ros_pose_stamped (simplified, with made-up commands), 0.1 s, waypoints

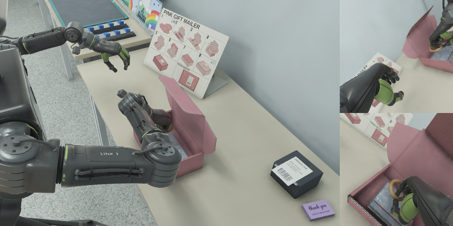R 467 44 885, 1 0 -100, 99 17 1, 2, tips 18 34 106, 19 57 108, 6 45 63, -10 43 56, -22 42 51. L 432 344 1003, 28 -12 -95, -86 41 -31, 30, tips 15 -24 125, 21 -69 125, 4 -70 126, -12 -70 122, -28 -72 109. Base. Camera 149 -746 1733, 32 68 -66, 90 -43 -1
right_pose: {position: {x: 0.4674, y: 0.0444, z: 0.8850}, orientation: {x: 0.644, y: 0.765, z: 0.002, w: 0.002}}
right_gripper: {position: 0.0015}
right_thumb: {thumb_x: 0.0179, thumb_y: 0.0345, thumb_z: 0.1061}
right_index: {index_x: 0.0188, index_y: 0.0569, index_z: 0.1076}
right_middle: {middle_x: 0.0063, middle_y: 0.0452, middle_z: 0.0627}
right_ring: {ring_x: -0.0100, ring_y: 0.0427, ring_z: 0.0557}
right_little: {little_x: -0.0220, little_y: 0.0422, little_z: 0.0507}
left_pose: {position: {x: 0.4323, y: 0.3438, z: 1.0027}, orientation: {x: -0.529, y: 0.834, z: -0.129, w: 0.088}}
left_gripper: {position: 0.0304}
left_thumb: {thumb_x: 0.0151, thumb_y: -0.0241, thumb_z: 0.1246}
left_index: {index_x: 0.0206, index_y: -0.0692, index_z: 0.1250}
left_middle: {middle_x: 0.0040, middle_y: -0.0697, middle_z: 0.1256}
left_ring: {ring_x: -0.0121, ring_y: -0.0699, ring_z: 0.1215}
left_little: {little_x: -0.0276, little_y: -0.0720, little_z: 0.1092}
base: {forward: 0.0000, left: 0.0000, turn_left: 0.000}

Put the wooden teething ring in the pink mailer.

right_pose: {position: {x: 0.4684, y: 0.0455, z: 0.8488}, orientation: {x: 0.645, y: 0.764, z: 0.004, w: 0.002}}
right_gripper: {position: 0.0000}
right_thumb: {thumb_x: 0.0186, thumb_y: 0.0392, thumb_z: 0.1042}
right_index: {index_x: 0.0195, index_y: 0.0536, index_z: 0.1061}
right_middle: {middle_x: 0.0063, middle_y: 0.0452, middle_z: 0.0626}
right_ring: {ring_x: -0.0101, ring_y: 0.0429, ring_z: 0.0557}
right_little: {little_x: -0.0216, little_y: 0.0422, little_z: 0.0506}
left_pose: {position: {x: 0.4327, y: 0.3442, z: 1.0023}, orientation: {x: -0.531, y: 0.833, z: -0.129, w: 0.084}}
left_gripper: {position: 0.0303}
left_thumb: {thumb_x: 0.0154, thumb_y: -0.0242, thumb_z: 0.1239}
left_index: {index_x: 0.0205, index_y: -0.0694, index_z: 0.1251}
left_middle: {middle_x: 0.0040, middle_y: -0.0696, middle_z: 0.1254}
left_ring: {ring_x: -0.0121, ring_y: -0.0698, ring_z: 0.1216}
left_little: {little_x: -0.0276, little_y: -0.0718, little_z: 0.1092}
base: {forward: 0.0004, left: -0.0002, turn_left: 0.000}
